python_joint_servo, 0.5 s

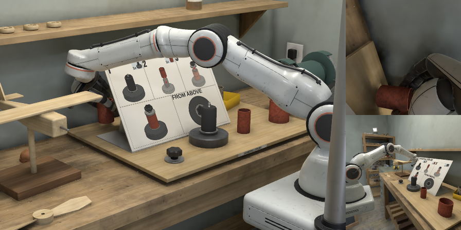R joints -22 58 50 -81 71 12, 865 105 96, 0 -73 -68, 100 1 -1, 43, tips 21 36 176, 30 102 178, 6 98 177, -18 96 173, -39 98 155. Torso joints 517. Base. Camera -655 1157 660, 71 -63 -31, -66 -75 0
arm.servo_j([-0.390, 1.014, 0.868, -1.416, 1.244, 0.212])
arm.gripper.move(0.043)
arm.move_thumb(0.021, 0.036, 0.176)
arm.move_index(0.030, 0.102, 0.178)
arm.move_middle(0.006, 0.098, 0.177)
arm.move_ring(-0.018, 0.096, 0.173)
arm.move_little(-0.039, 0.098, 0.155)
torso.move(0.517)
base.move(0.000, 0.000, 0.000)

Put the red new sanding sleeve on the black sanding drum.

arm.servo_j([-0.480, 0.976, 0.862, -1.506, 1.346, 0.329])
arm.gripper.move(0.028)
arm.move_thumb(0.023, 0.058, 0.170)
arm.move_index(0.029, 0.085, 0.174)
arm.move_middle(0.005, 0.093, 0.176)
arm.move_little(-0.039, 0.099, 0.155)
